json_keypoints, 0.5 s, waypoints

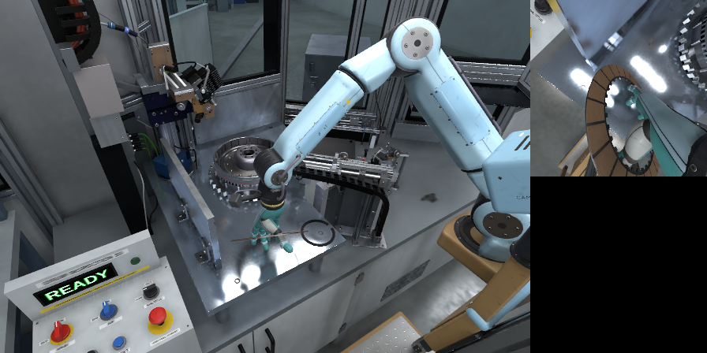R 482 390 64, -67 -1 -74, 74 8 -67, 96, tips 15 -33 108, 26 143 97, 4 121 122, -16 133 105, -27 92 105. Camera 64 657 727, 67 -38 -64, -50 -87 0
{"arm": {"points": [561.8, 391.0, 153.4, 438.6, 385.4, 102.9, 524.5, 394.6, 25.5], "thumb": [14.6, -33.4, 107.8], "index": [26.3, 143.1, 96.8], "middle": [3.8, 121.1, 121.7], "ring": [-15.6, 132.9, 105.3], "little": [-26.6, 92.1, 105.2]}}

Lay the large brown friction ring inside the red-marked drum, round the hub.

{"arm": {"points": [571.4, 390.5, 151.6, 443.0, 385.3, 116.2, 519.1, 395.3, 29.1], "thumb": [14.9, -36.3, 106.2], "index": [26.4, 140.6, 101.0], "middle": [3.8, 123.0, 121.5], "ring": [-16.5, 136.4, 106.4], "little": [-27.5, 100.1, 103.5]}}
